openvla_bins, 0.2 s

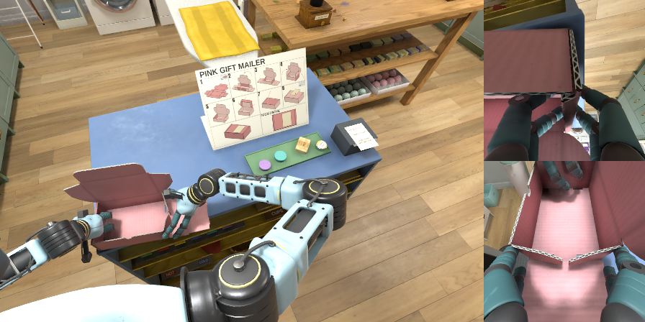R -233 172 837, -69 51 50, -21 -81 54, 112, tips 19 -72 128, 19 76 126, -19 70 129, -19 -69 129. L -442 188 820, -10 4 99, -99 12 -11, 16, tips 19 19 132, 19 -14 131, -19 -5 127, -19 16 134. Base. Camera 1627, 2 -56 -83

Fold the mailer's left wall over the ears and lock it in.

128 128 128 128 128 128 255 128 128 128 128 128 128 128 128 128 128 128 128 128 128 129 138 127 131 37 128 128 128 128 128 128 128 128 128 128 128 128 128 128 128
